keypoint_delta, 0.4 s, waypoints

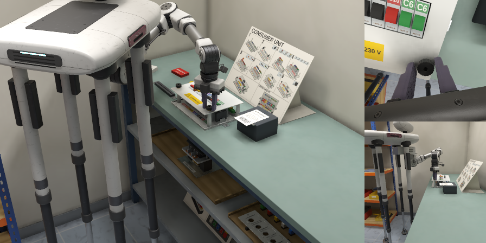R 82 982 1824, 0 100 0, 85 0 -53, 31. Base. Camera 1077, -1 50 87, 100 3 0

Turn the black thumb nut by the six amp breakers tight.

R500500500509501478490501523 B500500500
